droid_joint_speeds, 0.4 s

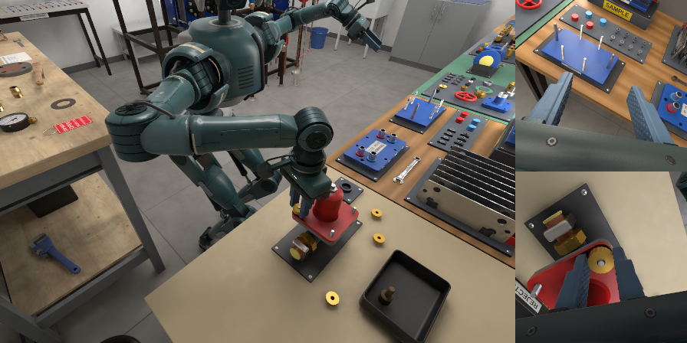R joints 115 72 -111 103 -82 90 156, 427 -382 896, 1 1 -100, -81 59 0, 27. L joints 122 92 -99 128 -111 64 40, 464 381 1047, 84 0 -55, 0 -100 -1, 60. Torso joints 281. Base. Camera 503 -777 1354, -31 67 -67, 90 43 1

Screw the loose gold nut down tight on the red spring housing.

[-0.01, 0.01, 0.02, 0.01, -0.01, 0.01, 0.35, 1.00, 0.00, 0.00, 0.00, 0.00, 0.00, 0.00, 0.00, 0.45, 0.000, 0.000, 0.000, 0.000]
